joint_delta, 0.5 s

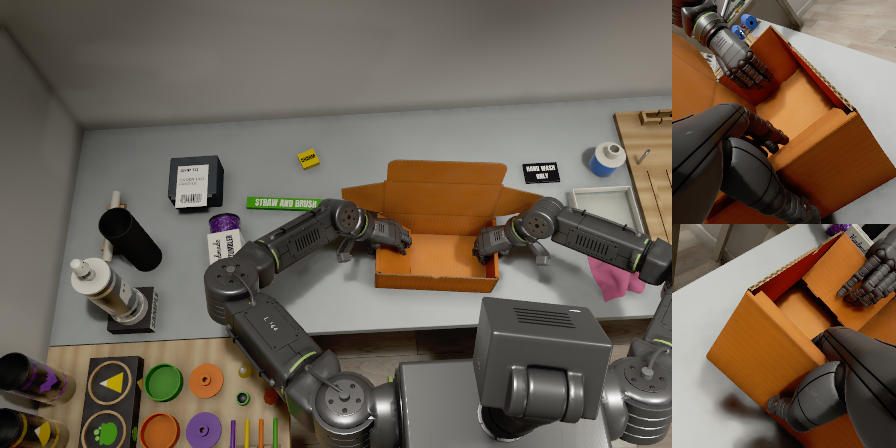R joints 59 46 -86 96 89 -51 -46, 450 -128 819, -2 -11 -99, 2 99 -11, 4, tips 11 30 103, 18 47 105, 3 47 104, -10 46 102, -23 45 92. L joints 71 44 -99 90 115 -43 -66, 475 107 842, 0 -7 -100, 3 100 -7, 62, tips 13 -1 106, 17 -77 107, 3 -75 105, -11 -76 102, -24 -76 91. Torso joints 752. Base. Camera -39 188 2113, 42 3 -91, -4 -100 -5

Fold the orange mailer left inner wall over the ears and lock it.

R501498499499498499501496t502527486i498484492m500497499r500498499l500500500 L513495480498467496529493t500495500i500498499m500501500r500500500 B500500500
